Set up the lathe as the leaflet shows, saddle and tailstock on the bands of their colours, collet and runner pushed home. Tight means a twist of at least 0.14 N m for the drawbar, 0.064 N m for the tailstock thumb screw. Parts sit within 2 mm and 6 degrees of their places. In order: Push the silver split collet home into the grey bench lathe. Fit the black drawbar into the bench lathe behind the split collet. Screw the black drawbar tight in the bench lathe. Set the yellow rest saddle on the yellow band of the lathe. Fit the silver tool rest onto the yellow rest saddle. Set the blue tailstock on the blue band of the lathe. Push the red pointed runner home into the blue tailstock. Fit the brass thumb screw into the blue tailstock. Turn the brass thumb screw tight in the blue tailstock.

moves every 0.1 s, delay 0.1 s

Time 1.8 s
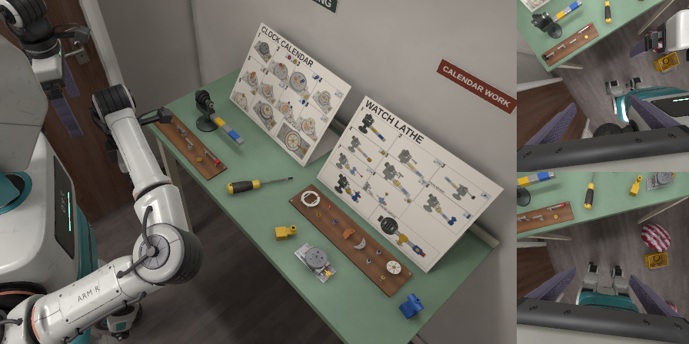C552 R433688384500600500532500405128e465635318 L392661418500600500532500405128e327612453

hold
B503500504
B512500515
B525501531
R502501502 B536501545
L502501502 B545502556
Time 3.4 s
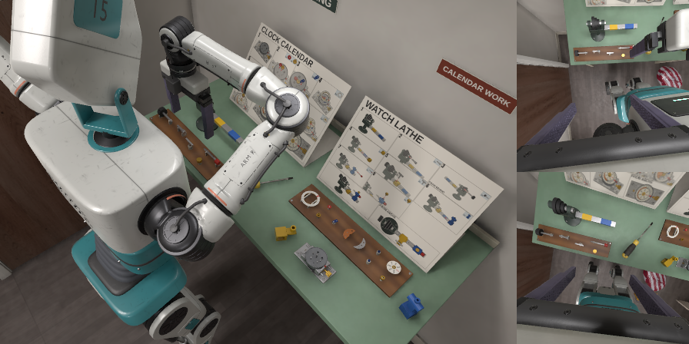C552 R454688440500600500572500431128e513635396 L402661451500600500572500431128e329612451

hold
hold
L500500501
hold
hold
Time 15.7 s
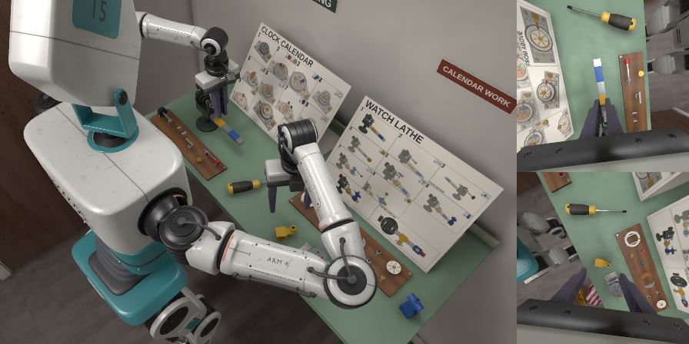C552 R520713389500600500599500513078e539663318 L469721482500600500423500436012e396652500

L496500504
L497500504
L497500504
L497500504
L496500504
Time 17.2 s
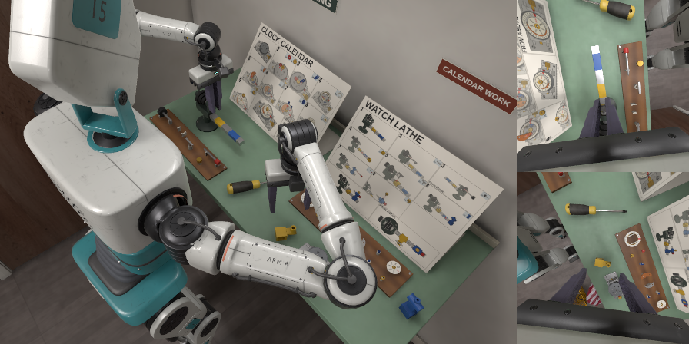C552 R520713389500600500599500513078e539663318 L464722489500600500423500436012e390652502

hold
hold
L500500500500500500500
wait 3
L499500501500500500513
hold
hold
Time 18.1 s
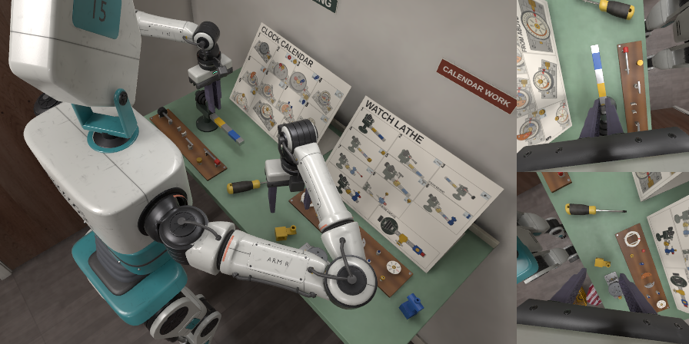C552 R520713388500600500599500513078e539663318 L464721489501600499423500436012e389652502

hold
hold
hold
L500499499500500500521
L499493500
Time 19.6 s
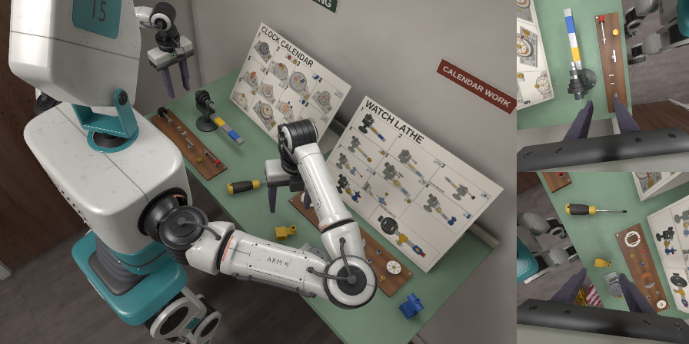C552 R520713389500600500599500513078e539663318 L429716502501600500424501435046e354656499

L462527514
L468531512
L476533509
L485529505
L493521502
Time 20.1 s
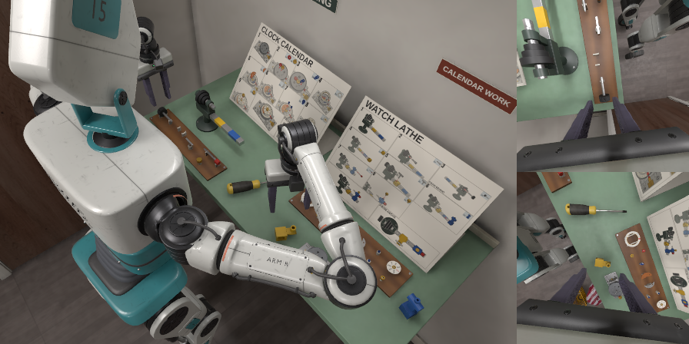C552 R520713389500600500599500513078e539663318 L414732507501600500424501435046e340663493

L498511501
hold
hold
hold
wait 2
L500508500
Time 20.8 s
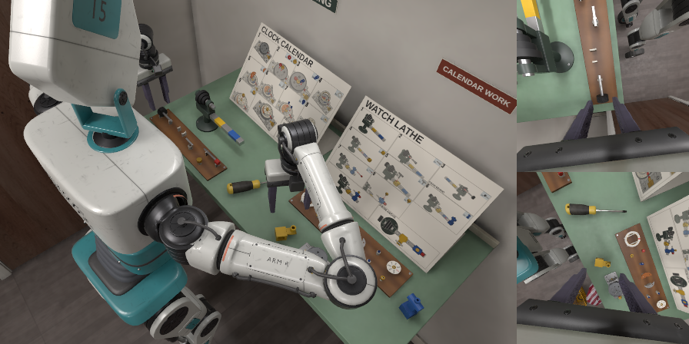C552 R520713389500600500599500513078e539663318 L413735507501600500424501435046e339664493

L500516500
L500518500e504500501
L501516500
L501513500500500500500
L499511500
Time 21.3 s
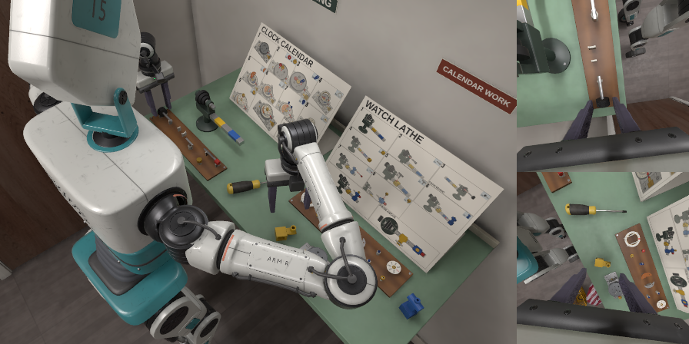C552 R520713389500600500599500513078e539662318 L413743507500600500424500435046e340664494

L500506500
hold
hold
L500499500500500500460
L500500500500500500460
L500500500500500500460
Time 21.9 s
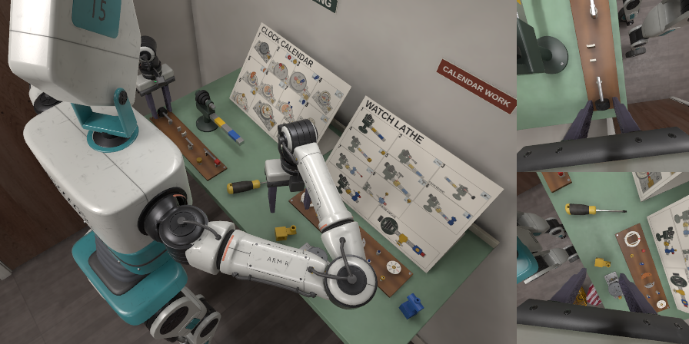C552 R520713389500600500599500513078e539662318 L413745507500600500424500435046e340665494

L500500500500500500464
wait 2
L500498500
L501492502
L504483504
L513471513
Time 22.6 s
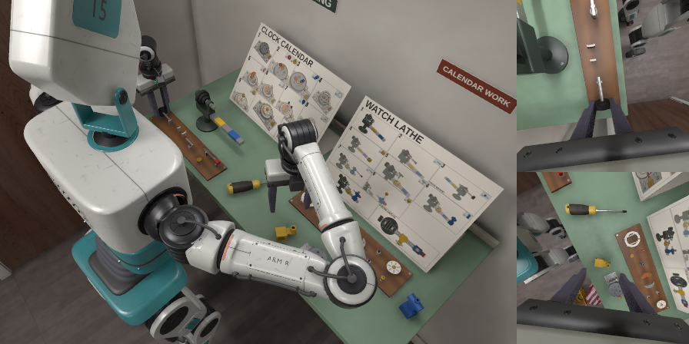C552 R520713389500600500599500513078e539662318 L413745507500600499424500435031e340665494

L522466520
L529472526
L532474527e536486513
L531476522
L528480517
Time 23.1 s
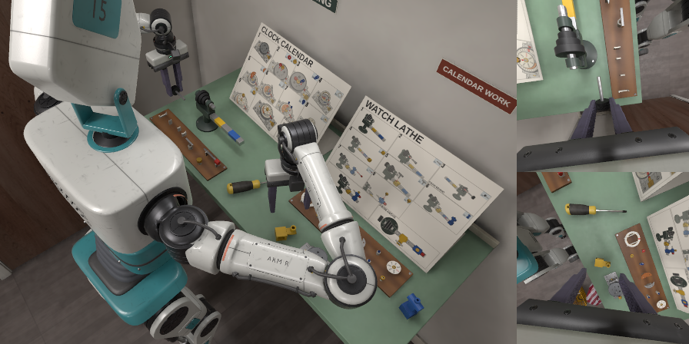C552 R520713389500600500599500513078e539663318 L427728520500600500424500435030e353659499

L521488507
L514495500
L506498498
hold
L500500500
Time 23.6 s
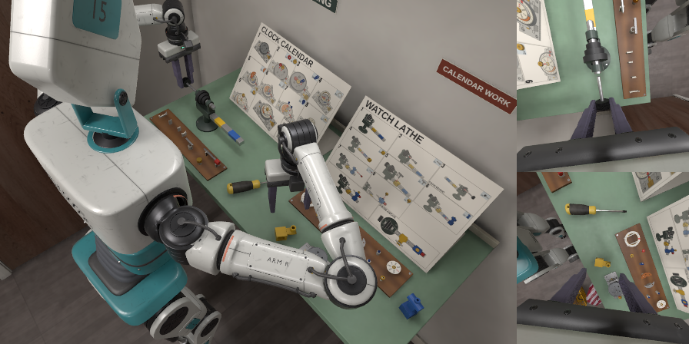C552 R520713389500600500599500513078e539663318 L436723522500600500424500436030e363656502

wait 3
L500500499
L501500498
L502500497
L503500496
L504500496
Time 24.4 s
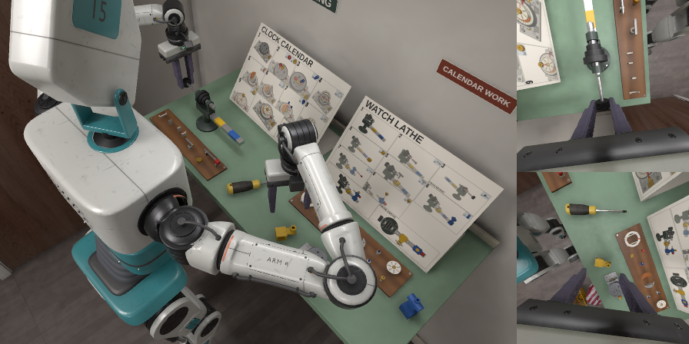C552 R520713389500600500599500513078e539663318 L436723521500600500424500435030e364656502

L504500496
L504500496
L503500496
L503500496
L503500496
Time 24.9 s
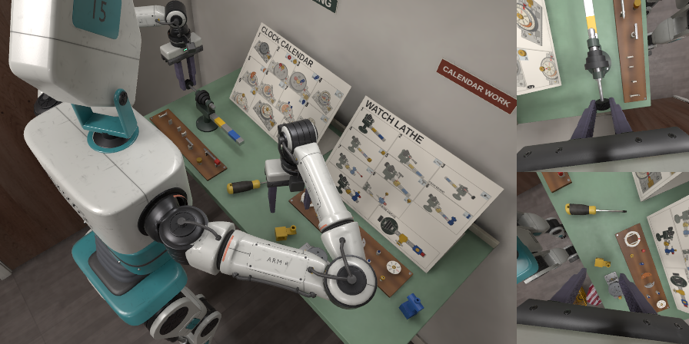C552 R520713389500600500599500513078e539663318 L438723519500600500424500435030e365656502

L503500496
L504500496
L504500496
L503500496
L503500496
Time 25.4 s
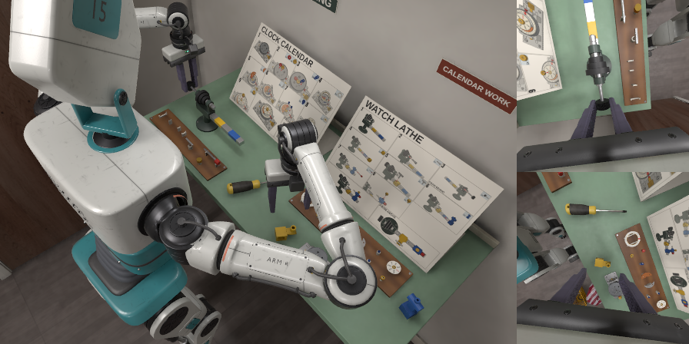C552 R520713389500600500599500513078e539663318 L440723517500600500424500435030e366656502

L504500495
L504500495
L503500496
L503500496
L503500496
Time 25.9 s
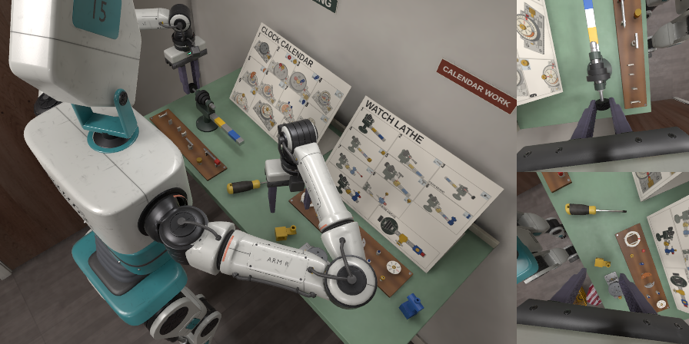C552 R520713389500600500599500513078e539663318 L442723514500600500424500435030e368656502

L503500496
L503500496
L504500496
L504500496
L504500496
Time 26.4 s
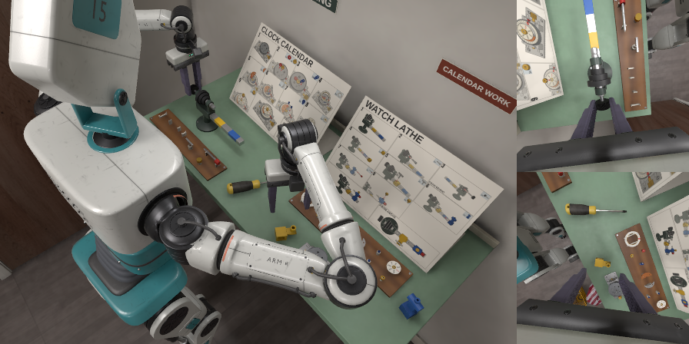C552 R520713389500600500599500513078e539663318 L444723512500600500424500435030e369656502

L503500496
L502500497
hold
hold
L501500499500500500511
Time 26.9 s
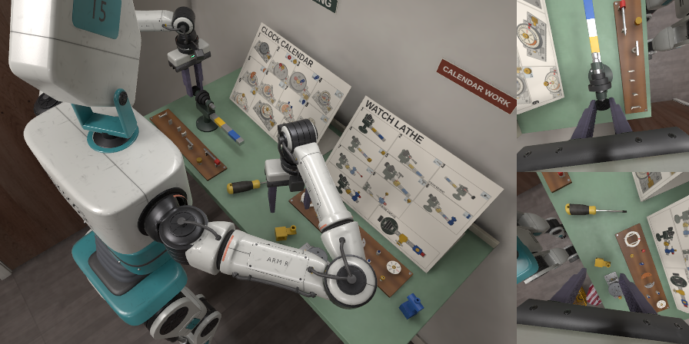C552 R520713389500600500599500513078e539663318 L445723511500600500424500435030e370656503

hold
hold
hold
hold
hold
L500500500494500496500
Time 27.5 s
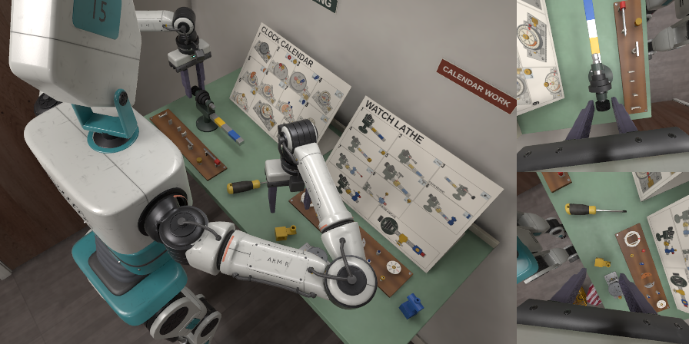C552 R520713389500600500599500513078e539663318 L445723511500600500424500436041e370656503

L500500499485498488500
L500499499479496483500
L501499499477496482500
L502498499477497482500
L502498499477497482500
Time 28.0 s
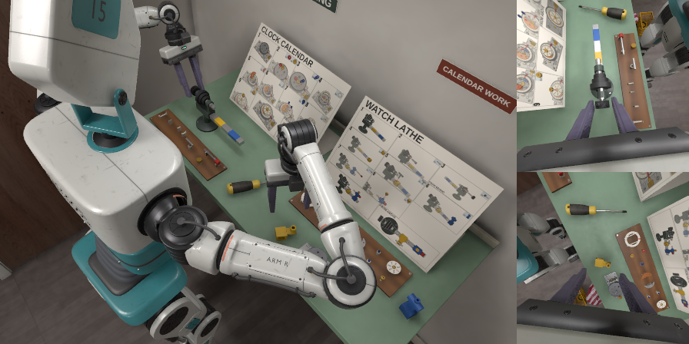C552 R520713389500600500599500513078e539663318 L446723510529589465427497432041e359663501

L501498499476497483500
L501498499475496483500e498515500
L501498499474495485500
L501498499472493488500
L501498499469492492500
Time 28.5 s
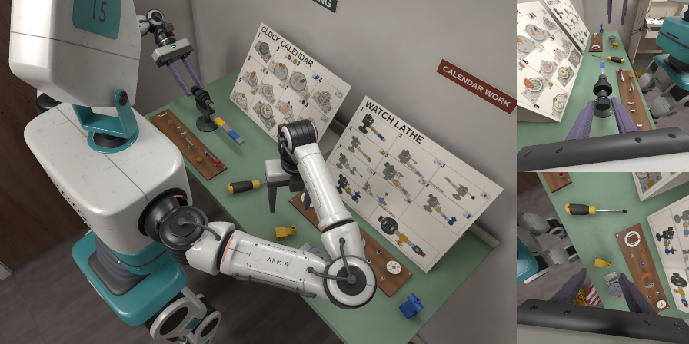C552 R520713388500600500599500513078e539663318 L446722510555552434431484429041e358673501

L501498499465492496500
L500498499462493501500
L500498500458494505500
L500498500460495513500
L500499500466497524500
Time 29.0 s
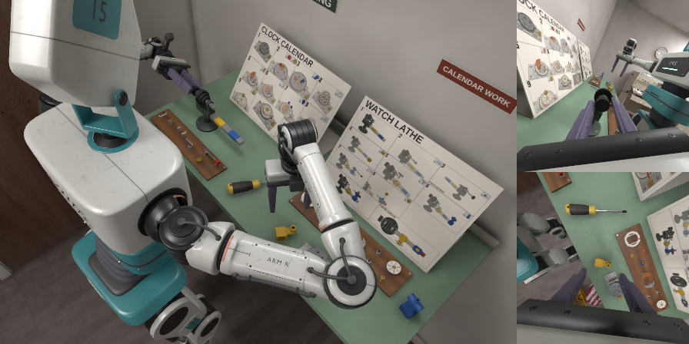C552 R520713389500600500599500513078e539663318 L446721510564502424444434451041e371689500

L500499500470499532500
L501500500472500534500
L501500500478500527494
L500501500489500513500
L499500500497500504500
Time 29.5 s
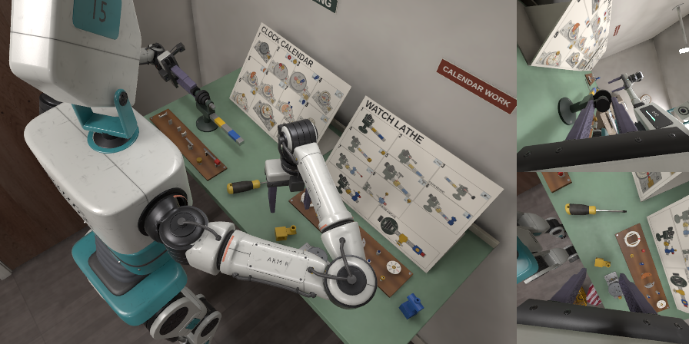C552 R520713389500600500599500513078e539663318 L446721509565500424484402487041e372689500

L500500500
hold
L500500500500500499494
L500500500
L500500500500500500494
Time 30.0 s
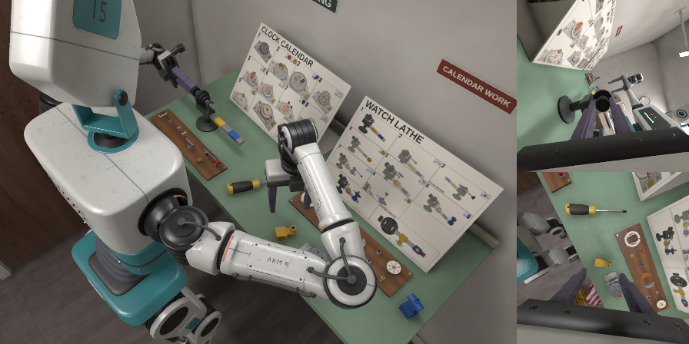C552 R520713389500600500599500513078e539663318 L446721510565500424485402488031e372689500

hold
hold
L500500500516500481500
L501500499532500462500
L501500499537500456500
L501500499538500456500e500501500
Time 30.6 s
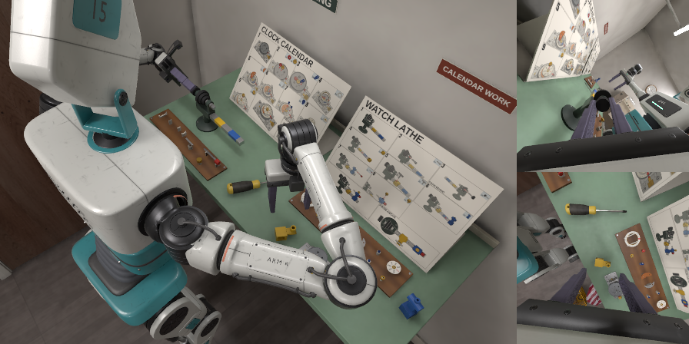C552 R520713389500600500599500513078e539663318 L446721510565500424453422460030e372690500

L501500499538500455500
L501500499538500455500
L501500499538500455500
L501500499537500455500
L501500499537500456500
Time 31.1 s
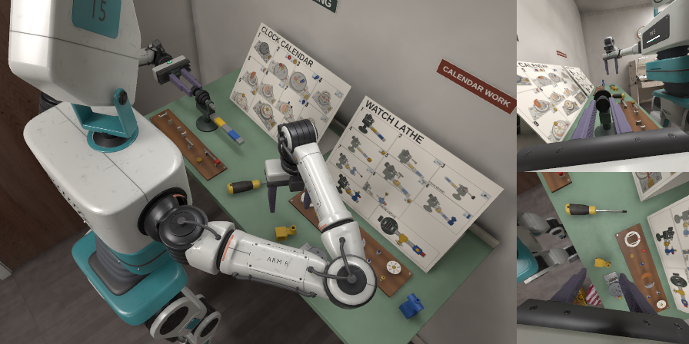C552 R520713389500600500599500513078e539662318 L446721510564500424424510436030e372692499

L501500499538500455500
L501500499538500455500
L501500499537500455500
L501500499537500455500
L501500499538500455500
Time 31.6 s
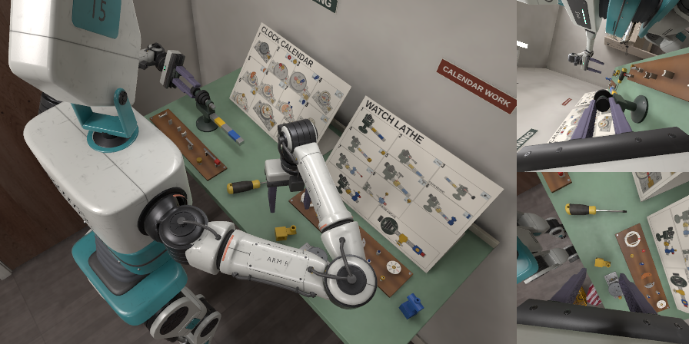C552 R520713389500600500599500513078e539662318 L446721509564500423473593477030e372695498

L501500499538500455500e498502499
L501500499537500455500
L501500499537500455500
L501500499538500455500
L501500499538500455500
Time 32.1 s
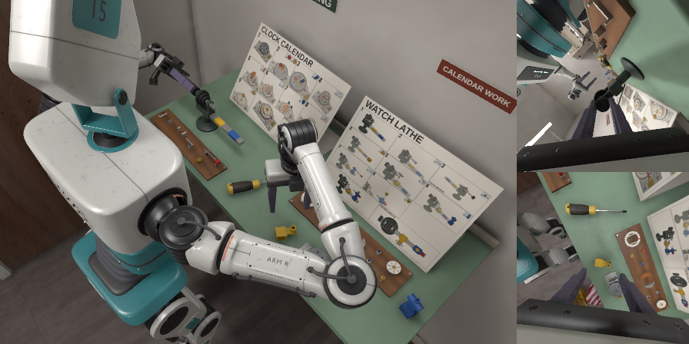C552 R520713389500600500599500513078e539663318 L446721509564500423552573544030e372697497

L501500499537500455500
L501500499537500455500
L501500499535500458512
L501500499522500474500
hold
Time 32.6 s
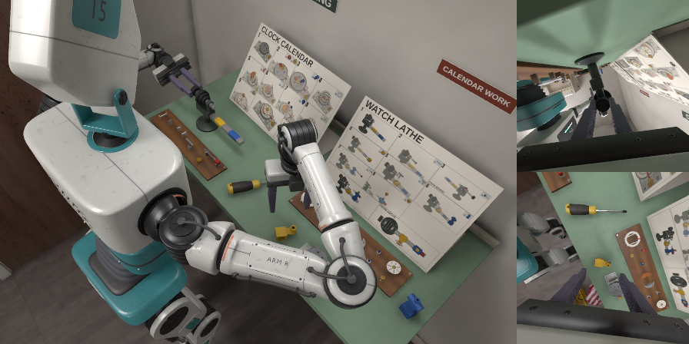C552 R520713389500600500599500513078e539663318 L446721509565500424574474562030e372700496

hold
L501500499500500500500
hold
L499500501497500503500
L499500500484500519500e499495503
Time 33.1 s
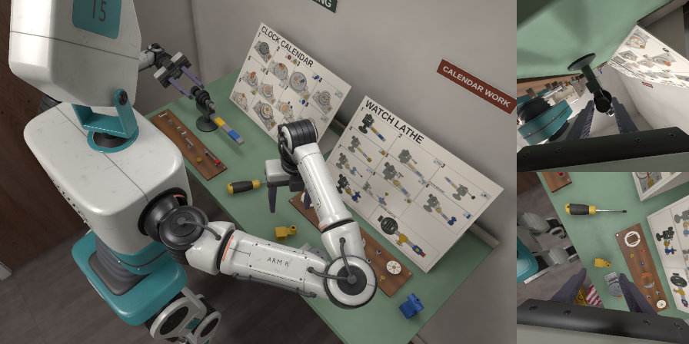C552 R520713389500600500599500513078e539663318 L447721509565500424571464560042e372700496

L500500500470500536500
L500500500464500543500
L500500500463500544500
L500500500462500545500
L500500500462500545500
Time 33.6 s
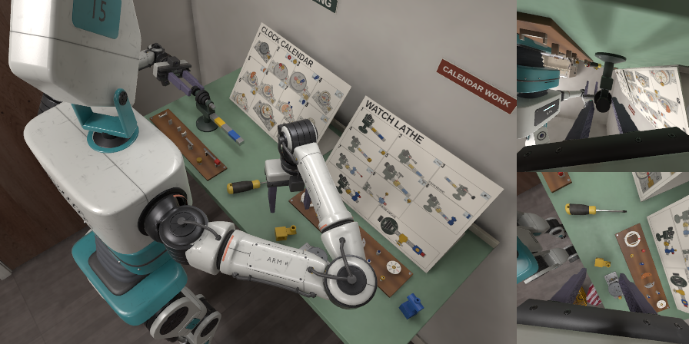C552 R520713389500600500599500513078e539663318 L446721509564500423566552555042e372697497

L500500500463500545500
L500500501463500545500
L500500501463499545500
L500500500463500545500
L500500500462500545500e500492503
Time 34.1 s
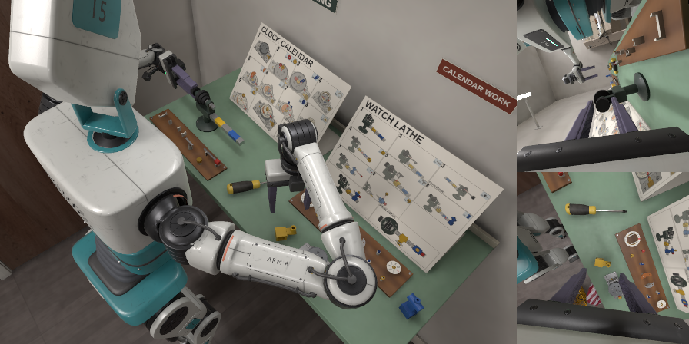C552 R520713389500600500599500513078e539663318 L446721509565500424493600495042e371695498

L501500499462500545500
L500500500463500545500
L500500500463500544500
L500500500463500544500
L500500500462500545500
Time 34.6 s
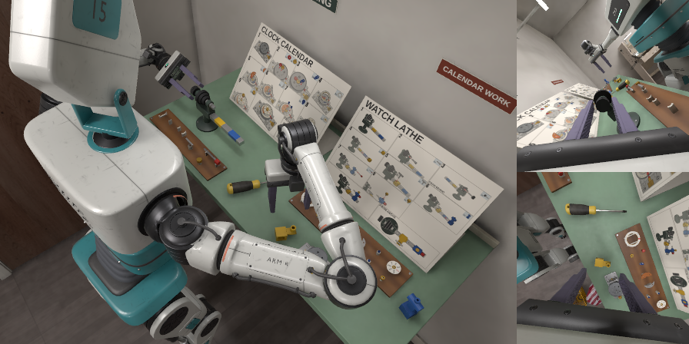C552 R520713389500600500599500513078e539663318 L447721509564500423429537440042e372692499

L500500500462500545500
L500500500463500545500
L500500500463500545500
L500500500463500545500
L500500500462500544500
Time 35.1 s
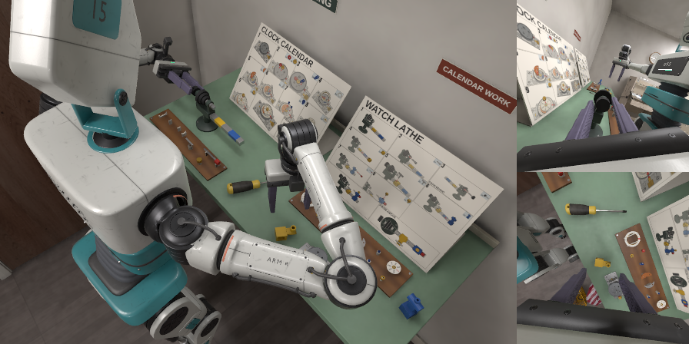C552 R520713389500600500599500513078e539663318 L447721509565500424444433452042e372690500

L500500500465500541494e504494502
L500499500478500526500
L500499500492500510500
hold
L500500500500500500494
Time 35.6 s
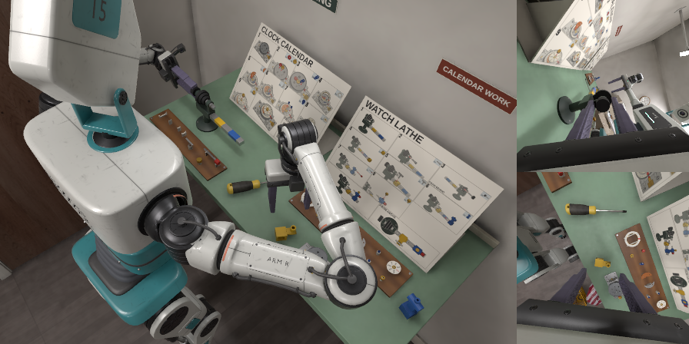C552 R520713389500600500599500513078e539662318 L447721509565500424486402488036e372688500

hold
L500500500500500500494
hold
L500500500500500500494
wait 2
L500500500516500481500
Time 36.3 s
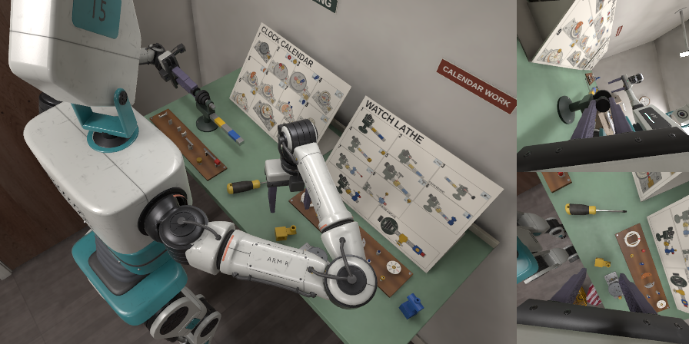C552 R520713389500600500599500513078e539662318 L447721509565500424486402488031e372688500

L500500500532500462500
L500500500537500456500
L500500500537500455500
L500500500538500455500
L500500500538500455500
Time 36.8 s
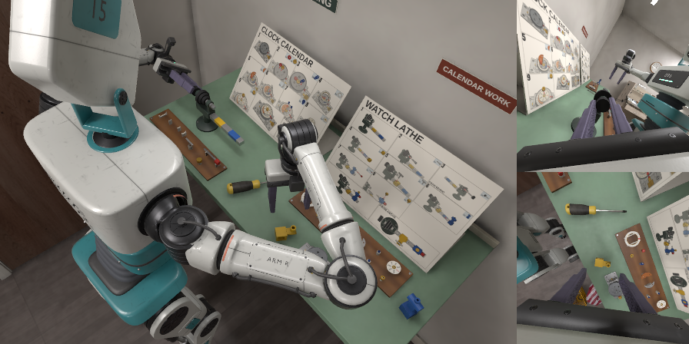C552 R520713389500600500599500513078e539662318 L447721509565500424432456442031e371691499

L500500500538500455500
L500500500538500455500
L500500500537500455500e500501499
L500500500537500456500
L500500500538500456500
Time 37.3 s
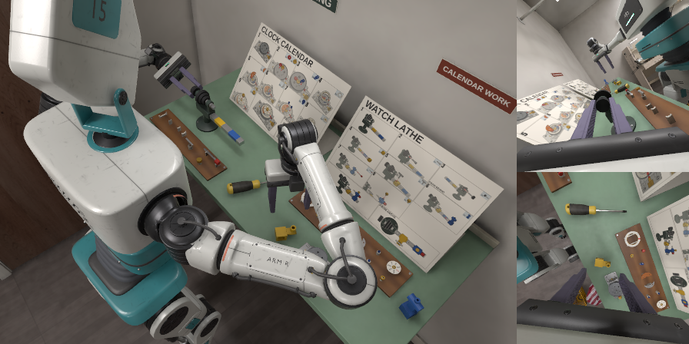C552 R520713388500600500599500513078e539663318 L447721509564500424439561449031e371693499

L500500500538500455500
L500500500538500455500
L500500500537500455500
L500500500537500455500
L500500500538500455500
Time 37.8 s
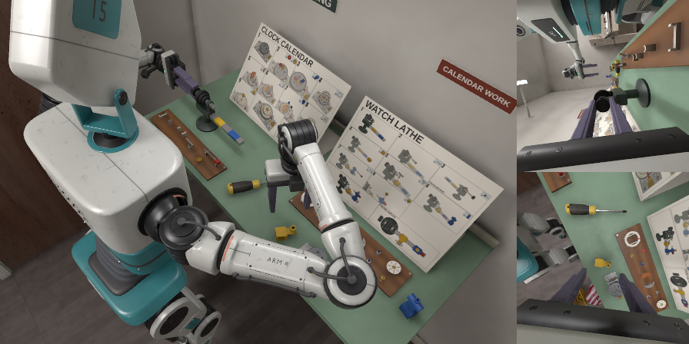C552 R520713389500600500599500513078e539663318 L447721509564500424506600505031e371695498

L500500500538500455500
L500500500537500455500
L500500500537500455500
L500500500538500455500
L500500500538500455500e500501499
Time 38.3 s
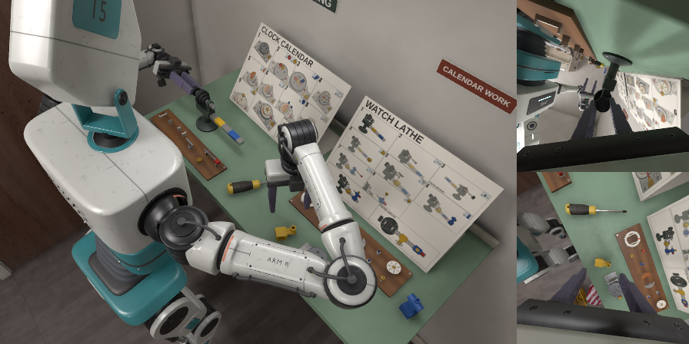C552 R520713388500600500599500513078e539663318 L447721509565500424571537560031e371698496

L500500500535500458511
L500500500522500474500
hold
hold
L500500500497500503500
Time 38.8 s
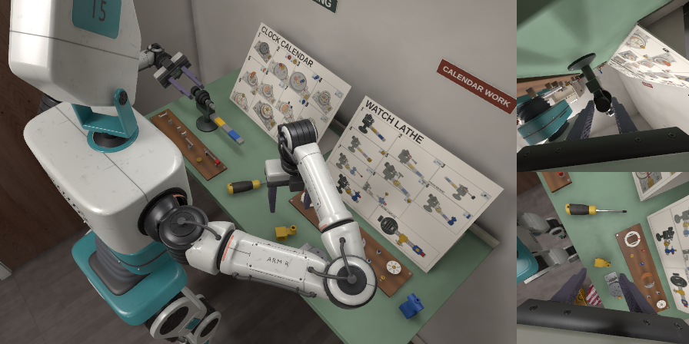C552 R520713389500600500599500513078e539662318 L447721509565500424571464560042e371699496

L500500500484500519500
L500500500470500536500
L500500500464500543500
L500500500463500544500
L500500500462500545500
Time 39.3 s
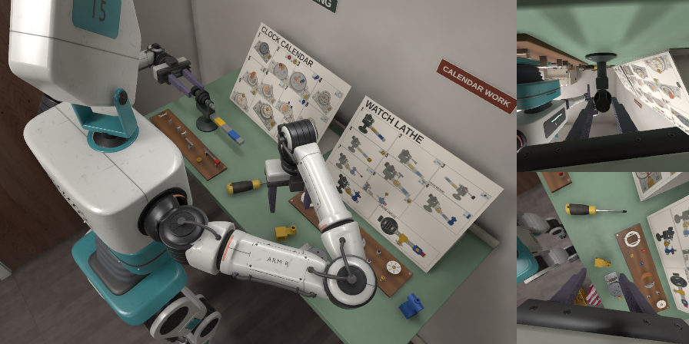C552 R520713389500600500599500513078e539662318 L447721509564500424575521563042e371698496

L500500500462500545500
L500500500463500545500
L500500501463500545500
L500499500462500545500
L500500500462500545500e499493502
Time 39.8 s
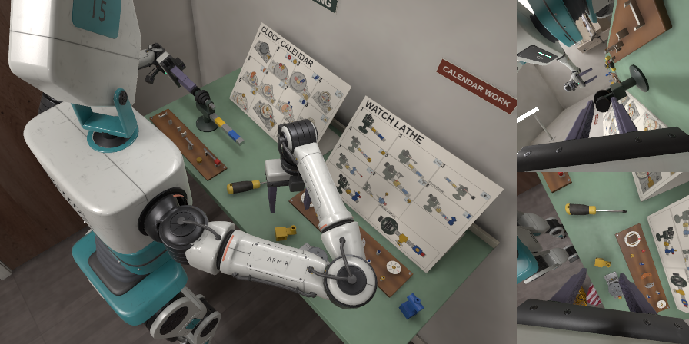C552 R520713389500600500599500513078e539662318 L447721509564500423519597516042e372696497

L500500500463500545500
L500500500463500544500
L500500500463500544500
L500500500463500545500
L500500500463500545500
